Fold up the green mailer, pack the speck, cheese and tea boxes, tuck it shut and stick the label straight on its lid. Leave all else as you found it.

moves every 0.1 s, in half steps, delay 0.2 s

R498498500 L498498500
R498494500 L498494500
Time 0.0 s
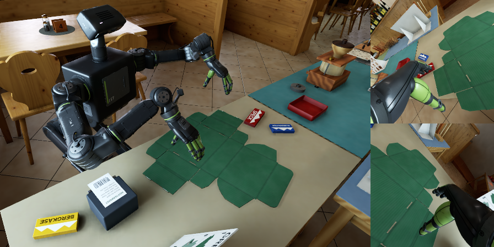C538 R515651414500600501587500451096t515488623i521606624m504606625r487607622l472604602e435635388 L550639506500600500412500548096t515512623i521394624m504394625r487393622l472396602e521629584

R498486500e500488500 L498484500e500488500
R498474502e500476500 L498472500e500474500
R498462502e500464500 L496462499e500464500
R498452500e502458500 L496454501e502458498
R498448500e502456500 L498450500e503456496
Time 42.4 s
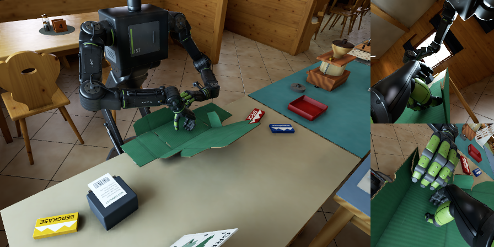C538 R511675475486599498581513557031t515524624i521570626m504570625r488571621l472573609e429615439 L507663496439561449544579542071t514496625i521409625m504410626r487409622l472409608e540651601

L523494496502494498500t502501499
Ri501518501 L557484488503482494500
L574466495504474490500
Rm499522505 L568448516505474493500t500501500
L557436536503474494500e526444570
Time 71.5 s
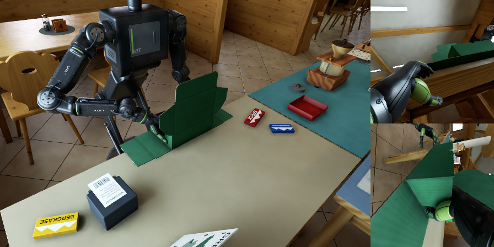C538 R495675451547574452577492564000t516539624i520551625m504549625r487548621l473549609e381634456 L551699532504506400496600505071t515496625i521411626m504410625r487410622l473409608e508664593

L515422509516530491500
L512434502517530487500
L511448496517528483500
L512458492515528482500m500499500
L514462488515528482500e553480521
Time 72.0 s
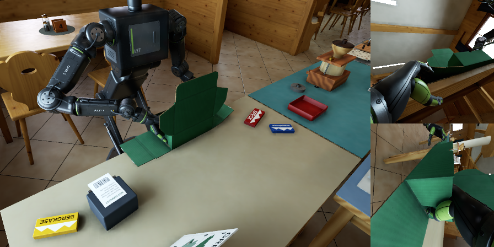C538 R495675451547574452577493564000t516539624i520551625m504549625r487548621l473549609e381634456 L553684534485518403506598517070t515496625i521411626m504411625r487410622l473409608e507661606

L515462486516526480500
L513454484518526481500
L510442477519524483500
L501428462523524484500m500498501
L487418447523524486500
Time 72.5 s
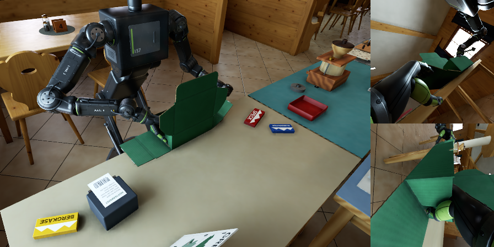C538 R495675451547574452577493564000t516539624i520551625m504549625r487548621l473549609e381634456 L555674531466537414529592528070t515496625i521411626m504411625r487410622l473409608e521656611

L478422439523522486500m500498500e560472494
L473432434521522485500
L462444428514516488500
L451456420509510494500
L446472415508510489500m500501500
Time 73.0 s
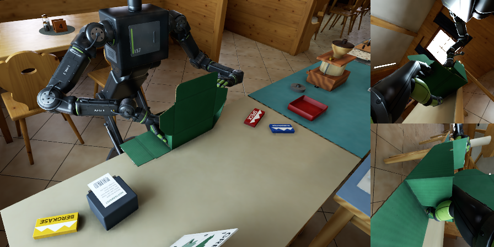C538 R495675451547574452577493564000t516539624i520551625m504549625r487548621l473549609e381634456 L550655518456560433549579538071t515496625i521411626m504410626r487410622l473409608e536649611

L447488418511512482500
L452508429514508476500i500498500
L457526442515502472500t500499500i500500499m500502500r500501500
L471542458515496470500t500494500i500503500
L486550473516492468500t501483499i500509500m500505499r500503500l500503501
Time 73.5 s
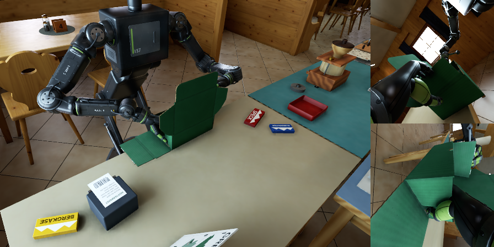C538 R495675451547574452577493564000t516539624i520551625m504549625r487548621l473549609e381634456 L537650498459573445563566540071t515496625i521411626m504410625r487410622l473409608e544649596

L493544484515492470500t501470497i500517500m500509499
L494532491515492472500t502465493i500523498m500512499r500505500l500505501
L490524490517492474500t501479496i500515498m500507499r500508500l500507500
L484524487516492476500t501485497i500510499m500506500r500511500l500510500
L482524485516494476500t501492499i500503500m500502500r500507500l500506500
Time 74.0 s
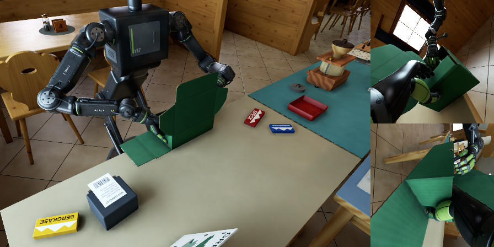C538 R495675451547574452577493564000t516539624i520551625m504549625r487548621l473549609e381634456 L534661492485588456575539553045t515480624i521422625m504419625r487413622l473412609e547647593

L484528487516494476500t501499501i500498501m500500501
L486528489518494477500t501504501i500494501m500498501r500499500l500499500
L491530492519494475500t502501501i500499501m500499501r500502500l500503500
L495528495516494476500t502493499i500504500m500501500r500507500l500507500
L498526498516494480500t502482497i500510498m500504499
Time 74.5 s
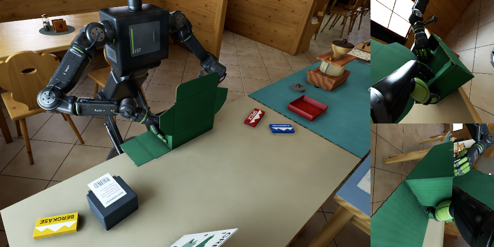C538 R495675451547574452577492564000t516539624i520551625m504549625r487548621l473549609e381634456 L533666491510595470577511563045t513485624i521425625m504423625r487423622l473421609e550645588

L502524500512496488500t503468492i500515496m500507498
L502522502509498495500t505457485i500519494m500510497
L502518502t505459485i500516496
L498516500503502505500t506462485i499513496m500508498r500503500l500504500
L492516497503502507500i499510497m500506499r500505500l500505500
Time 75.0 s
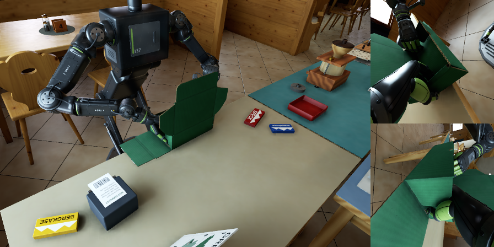C538 R495675451547574452577493564000t516539624i520551625m504549625r487548621l473549609e381634456 L534672492527595483574491567028t513476623i521436623m504430623r487430622l472427609e550645583

L491514494i499508498m500505500l500505500
L491512494499502506500t506471488
L491510494497504508500
L492508497496504510500
L494508497496504510500
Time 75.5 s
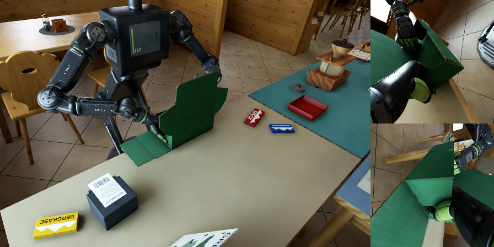C538 R495675451547574452577493563000t516539624i520551625m504549625r487548621l473549609e381634456 L536673493526595484574491567008t513466621i520447621m504439622r487434622l472433609e550645585

L494506497494504509500t506470487i500509497m500503500r500502500l500501500
L496504497494504511500t507468485i500512495m500506499r500507500l500506500
L496502497494504511500i500513495
L496502497494504511500i500515494
L496502497495504507500t506471485
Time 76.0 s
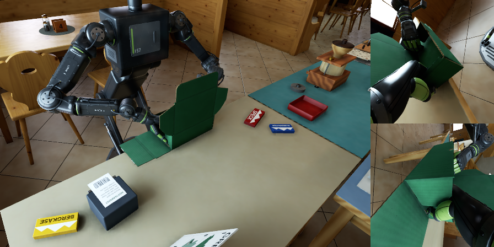C538 R495675451547574452577493564000t516539624i520551625m504549625r487548621l473549609e381634456 L537673494519596479576499565004t513462621i520444622m504442622r487437622l472435610e550645589

L495502495t506471486i500516493
hold
hold
R496520501 L492502497493502495500
R496510501 L490504498484500487500
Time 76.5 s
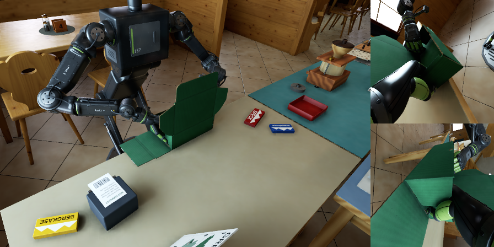C538 R495675451547574452577493564000t516539624i520551625m504549625r487548621l473549609e381634456 L537673494515596475577504564004t513462621i519444623m504442622r487441622l472439609e550644591

R498502500 L490506498481500482500
R500496500 L490506500481500480500
R500494500 L490510500488496478500
L492514501492492476500t507469485i501519492m501507498r501507497l500501500
L494520501491496482500t507469484i500520491l500503500
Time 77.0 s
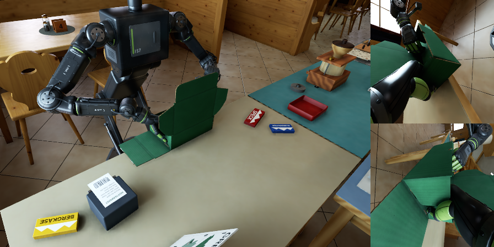C538 R495675451546575453577493563000t516540624i521552626m504549625r487548621l473549608e381633455 L536673494529588463577502564004t512461621i519443623m504442623r487441622l472439609e548645597

Rt504538478i498476488 L496526501490500488500
L500532502489504494500t508467483i502517494
L499538506490506498500t508468484i497515494m500504498
Lt508470486i496513495r500503499
L502534502t508472488m500503499
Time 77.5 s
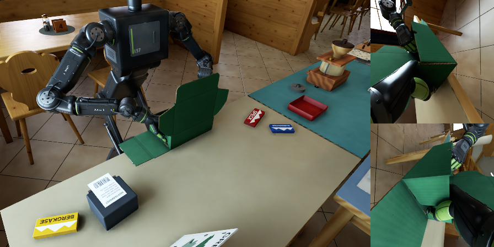C538 R495675451546575453577493563000t516540624i521552626m504549625r487548621l473549608e381633455 L536674493541579455575499566003t511463622i524446623m505444623r488444621l472442609e544647602

Lt508475489i498511495m500502499
L502532502502502500500t508477491i499510496
L502532502t508479493i500509497m500501500
L502536502
L502540502t508479492
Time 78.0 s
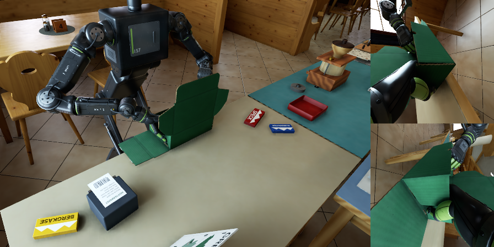C538 R495674451546575453577493563000t517540624i521552626m504549625r487548621l473549608e381633455 L535674494540579453576500565004t509463622i520445624m505444623r487443621l472442609e543647603

L504538503t508480493i499507497r501502499
Lt508482494i499506498m500499500
Rt503538478i498476487m501488493 Lt508483494r500501500
Li500506498
hold
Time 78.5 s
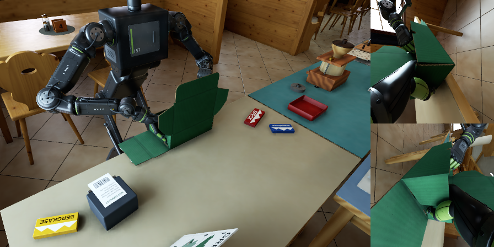C538 R495674451546575452577493563000t516540624i521552626m504549625r487548621l473549608e381633455 L535675494540579453576500565005t509464623i520446624m505443623r488444621l472442609e543647603

Rm498488493l499500500 Lt508482494m500501500r500502499
R504502499500500500500 Lt508480493i500507497
hold
R504500499 L504532501t506486496i500505498
L502518498498504498500t502496499i500501500r500501500
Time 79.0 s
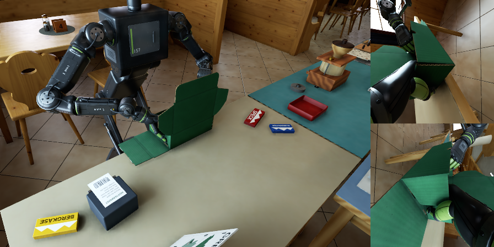C538 R495674451546575452577493563000t517540624i521552626m504549625r487547621l472549608e381634455 L535675494540579454576500565005t509464623i520446624m505443623r487444621l472442609e543647603

Rt501528487i498482492m502492496r501498499 L502502498498506500500t500501500i500499500m500499500r500499500l500499500
Rt500509497i499495498m501498499r500499500 L503492496496506499500
R500498500t500499500i500501500m500501500r500501500l500501500 L501484496i500499500r500498500
R498496502t500497500i499503500m499503500r500504500l500504500 L498484500t500500499i500498500m500498500r500497500l500497500
R497496504t500500499i500500499m499500500r500501500l500501500 L498488502498502500500t500502499i500495500m500496500r500495500l500495500
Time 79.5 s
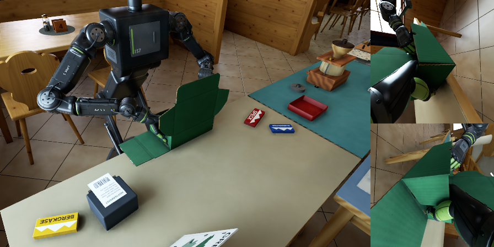C538 R495674451546575452577493563000t517539624i522553626m504550626r487548621l472549608e382634455 L535674493539579453577500564009t509468623i521444624m505443623r487443621l472441609e544647602

R497496504t500499500i500502500m499502500r500502500l500503500 L500486502t499503499
R493490507t499494500i500507500m499510500r499510500l499508500 L497478504t501506500i500493500m500494500r500492500l500491500
R475468516t498488500i500511500m500513500r500512500l499512500 L494460509t503505501i500493501m500494501r500493501l500492500
R455444527t498493500i500506500m501509500r500509500l500511501 L490440512t504504501i500494501m500494501
R440430530t499485500i500514500m501514500r501512500l500515501 L487422516t504502501i500496501m499496501r500497500e518488489
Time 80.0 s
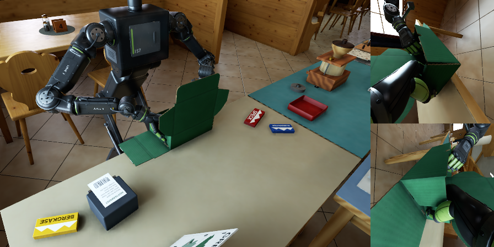C538 R494672452546575452577493563009t517534624i521559626m503557626r487555621l472555608e381633455 L535669493538579452578500563020t510472623i521438624m505437623r487435621l472433610e546646602

R440430528502502498500t500477501i500523500m501524500r500524501l500524501 L488420512502498502500m499498501e519492475
R463452516515506495500t500478500i500524500r501523501l500524500 L486450489510494512500t502500501r500499500
R487476502526508490500m500517499l500517499 L486484465517490521500i500499500
R499486492531508487500m500507499r500510499l501507498 L484500453520488524500
R499486492531510487500l501503499 L480504452524490525500
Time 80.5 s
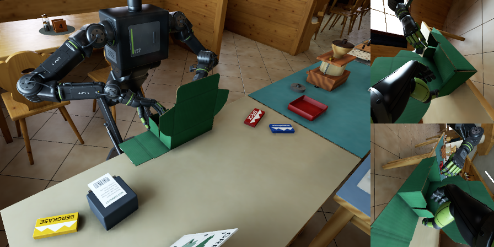C538 R481657459547577457578486561064t515507625i521586626m504585626r488583622l471587610e368620455 L531653494535583457576502565028t514475624i521432625m504432625r487431621l472429609e550644596

R497484495529510487500 L473510455526492523500
R496486497529510487500r500501500 L467520458527494519500
R497486495531510487500 L456540462529500511500
R497486495529508487500 L453556469526508503500
R498488498526508488500 L464558484519508497500
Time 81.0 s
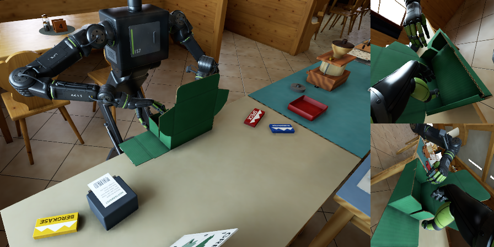C538 R481654457553580473580463548071t515504624i521589626m504590625r487590621l473591608e363613455 L525657483520595478570501571028t515475624i521432625m504432625r487431622l472429609e548646572

R498488500524508490500 L478556496511508498500
R498488500524508490500 L487554502504506499500
R498488498526510488500 L495550503
R498488498529510487500 L500536502
R499486496529510487500 L502516502
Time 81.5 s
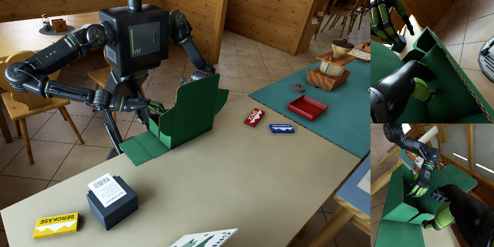C538 R481651456561579490578443528071t515504624i521589626m504590625r488590621l473592608e361608455 L516674479520598493574490566028t515475624i521432625m504432625r487431622l472429609e543648563

R499486496531510487500 L505516505502500498500
R501486496531510487500 Li501496502
R501490496524508488500e494532532 Li501495502
Re497514516 Li501494502
R502498500 Li501494502
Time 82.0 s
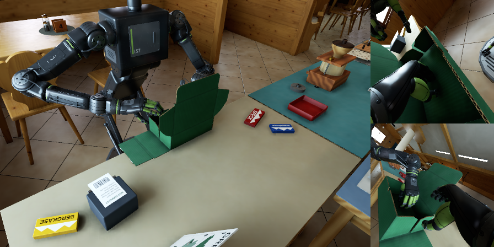C538 R480647456570571505571429503071t515504624i521589626m504590625r488590621l473592608e358621465 L515676478519598491575491566026t515475624i521435624m504432625r487431622l472429609e543649564

Li501493502
hold
Li501492503
R500500502
R482508511501504494500 Li501491503
R460518521504508487500 L505516505i501490502
R445526527505510483500 Li501489502
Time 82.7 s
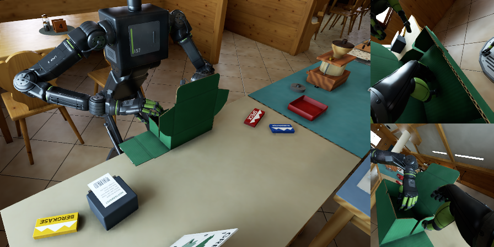C538 R480647456572570506570428500071t515504624i521589626m504590625r488590621l473592608e357623468 L516675478519598491575492566026t515475624i521435625m504432625r487431622l472429609e543649565

R436536529503514480500
R423548531502516476500 Li501488502
R418556528501518472500
R421564523499518469500e555542660 Li501488502
R431574512497518469500e573544614 Li501487501
